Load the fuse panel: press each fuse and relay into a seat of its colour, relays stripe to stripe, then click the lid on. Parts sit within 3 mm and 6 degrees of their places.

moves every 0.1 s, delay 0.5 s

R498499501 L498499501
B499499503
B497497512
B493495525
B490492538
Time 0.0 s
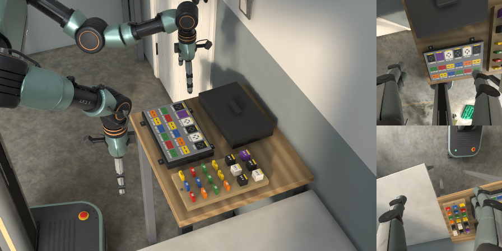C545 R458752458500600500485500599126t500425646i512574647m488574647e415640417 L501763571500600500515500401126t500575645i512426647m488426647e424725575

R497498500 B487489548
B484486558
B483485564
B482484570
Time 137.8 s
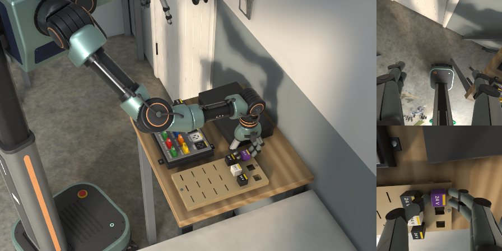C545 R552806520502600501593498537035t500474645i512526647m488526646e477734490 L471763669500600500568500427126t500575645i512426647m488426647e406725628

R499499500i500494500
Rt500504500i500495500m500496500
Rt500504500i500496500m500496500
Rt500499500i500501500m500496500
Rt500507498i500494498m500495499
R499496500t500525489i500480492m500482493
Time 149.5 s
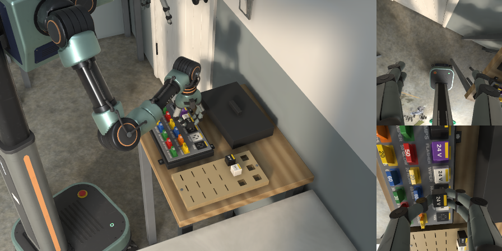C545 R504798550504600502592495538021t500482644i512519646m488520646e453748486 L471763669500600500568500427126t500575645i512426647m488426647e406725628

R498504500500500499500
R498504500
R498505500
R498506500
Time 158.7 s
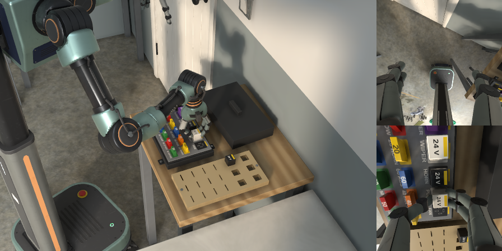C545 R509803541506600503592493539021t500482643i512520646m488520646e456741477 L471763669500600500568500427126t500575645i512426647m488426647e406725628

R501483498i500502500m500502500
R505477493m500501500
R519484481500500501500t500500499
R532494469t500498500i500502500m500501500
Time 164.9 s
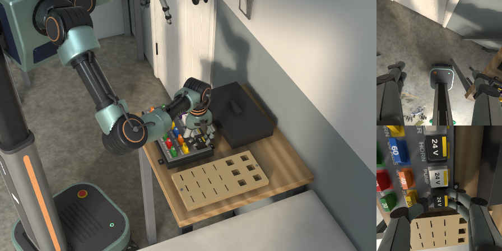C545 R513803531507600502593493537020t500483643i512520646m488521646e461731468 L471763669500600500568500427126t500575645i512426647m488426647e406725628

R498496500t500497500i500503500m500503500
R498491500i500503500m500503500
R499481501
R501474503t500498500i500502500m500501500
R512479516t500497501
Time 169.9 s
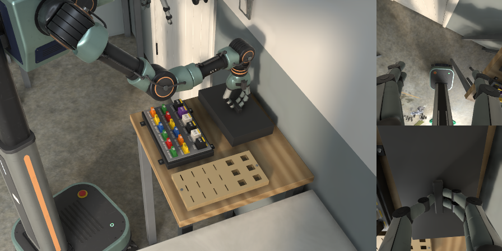C545 R546793574500600500591500542011t500485644i512513646m488513646e478739531 L471763669500600500568500427126t500575645i512426647m488426647e406726628

R452497480500502501500
R452498480
R452499480
R453499480500501500500
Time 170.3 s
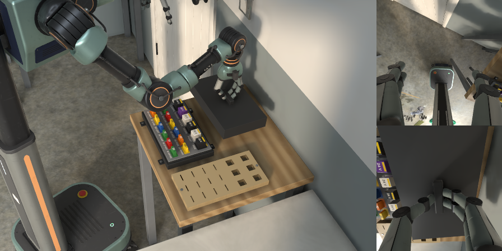C545 R534783569501600500591499541011t500485644i512513646m488513646e472745518 L471763669500600500568500427126t500575645i512426647m488426647e406726628

R455499481i500466479
R458501483500501501500
R470508488
R482515493500501501500
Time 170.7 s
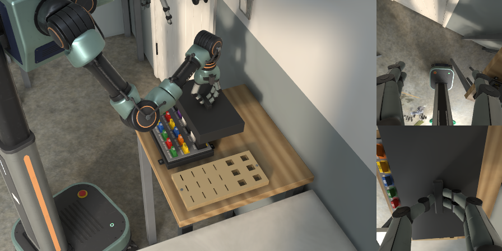C545 R511782559501600500592500540011t500485644i512513646m488513646e462749500 L471763669500600500568500427126t500575645i512426647m488426647e406725628

R491516497
R497513499
R499506500
R499501500
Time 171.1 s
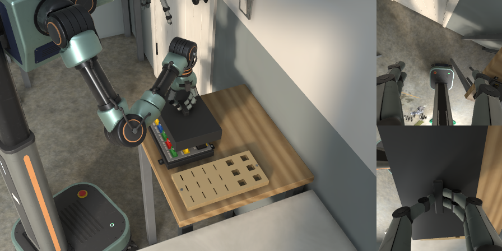C545 R494784552501600500592499539011t500485644i512513646m488513646e454748486 L471763669500600500568500427126t500575645i512426647m488426647e406725628

hold
hold
hold
R498500500501500498500
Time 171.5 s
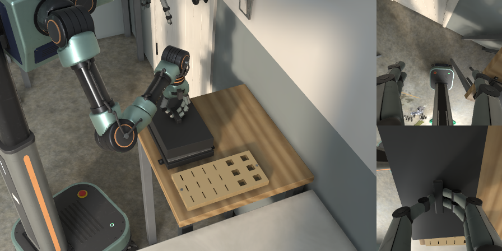C545 R492790551500600500593500538011t500485644i512513646m488513646e450749486 L471763669500600500568500427126t500575645i512426647m488426647e406725628

R498502499501500496500
R498503499501500496500
R498504500
R499504500
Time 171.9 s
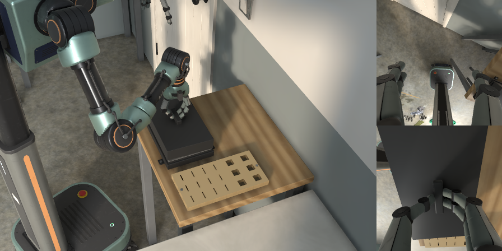C545 R493790551500600500593500538011t500485644i512513646m488513646e450749486 L471763669500600500568500427126t500575645i512426647m488426647e406725628

R499504500
R498503500
R498503500
R498503499
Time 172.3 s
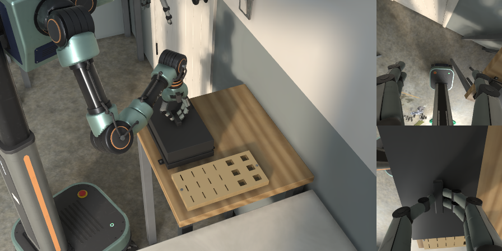C545 R492793551504600501592496538011t500485644i512513646m488513646e447750484 L471763669500600500568500427126t500575645i512426647m488426647e406725628

R498503499
R498505499
R498507499
R498509499t500540472i500465478
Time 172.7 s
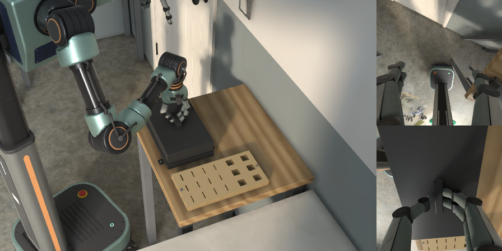C545 R493795551504600501592496538011t500485644i512513646m488513646e446750485 L471763669500600500568500427126t500575645i512426647m488426647e406725628

R498510499
Rt500540471i500466480
hold
hold
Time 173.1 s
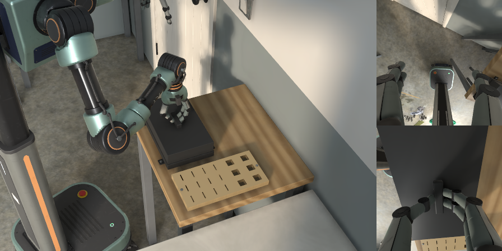C545 R492795551505600502592495538010t500485644i512513646m488513646e445750485 L471763669500600500568500427126t500575645i512426647m488426647e406725628

R499506499t500530483i500475488m500474487
R499502499t500510496i500492497m500492497
R499501499t500499500i500501500m500501500
R499499500t500498500i500502500m500502500
R499496500t500497500i500503500m500503500
R499492500t500497500i500505500m500505500
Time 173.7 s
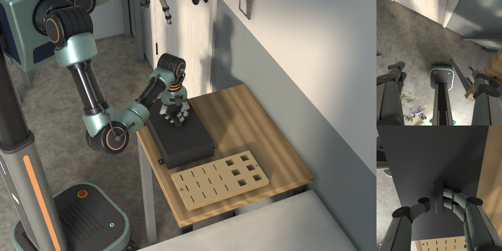C545 R492795551505600502592495538011t500485644i512513646m488513646e445751485 L471763669500600500568500427126t500575645i512426647m488426647e406725628

R499484499t500486501i500514500m500515500
R498477499t500481501i500516500m500516500
R499468500t500487501m500513500
R499461500t500495500
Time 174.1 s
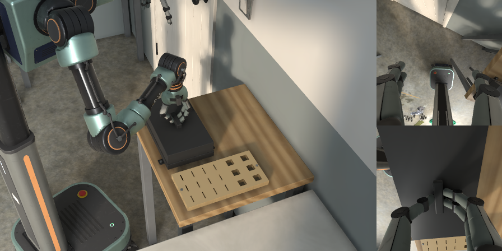C545 R493795551504600501592496538017t500482644i512516646m488516647e446750485 L471763669500600500568500427126t500575645i512426647m488426647e406725628

R499462500
R499466500
R498473500
R498480499
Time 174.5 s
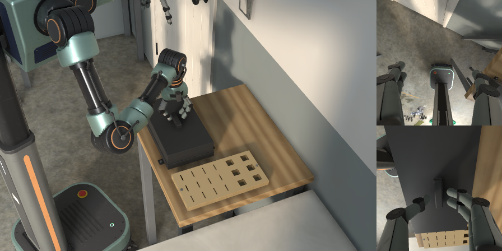C545 R492787551504600501592496538043t500468645i512528647m488529647e452747483 L471763669500600500568500427126t500575645i512426647m488426647e406725628

R498488499
hold
R499499500
hold
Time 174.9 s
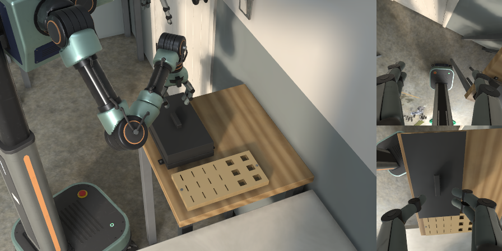C545 R493772551504600501592495538050t500466645i512533646m488533647e462740481 L471763669500600500568500427126t500575645i512426647m488426647e406725628

hold
hold
hold
hold
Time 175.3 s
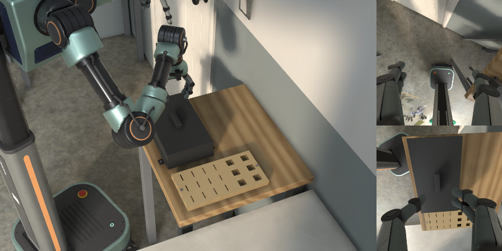C545 R492768551504600501592496538050t500466645i512533646m488533647e464739480 L471763669500600500568500427126t500575645i512426647m488426647e406725628

hold
hold
hold
hold
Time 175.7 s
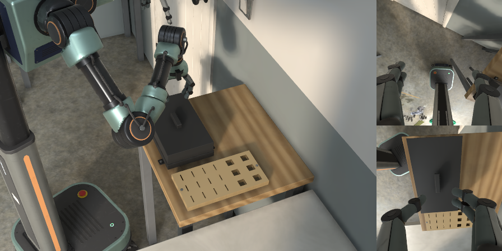C545 R493768551504600501592496538050t500466645i512533646m488533647e464739480 L471763669500600500568500427126t500575645i512426647m488426647e406725628

hold
hold
hold
hold
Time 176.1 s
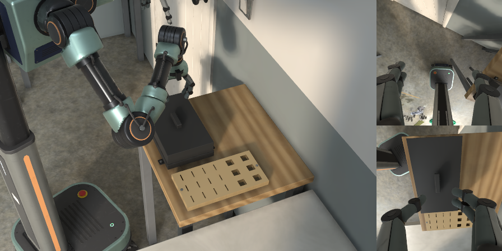C545 R493768551504600501592496538050t500466645i512533646m488533647e464739480 L471763669500600500568500427126t500575645i512426647m488426647e406725628

done
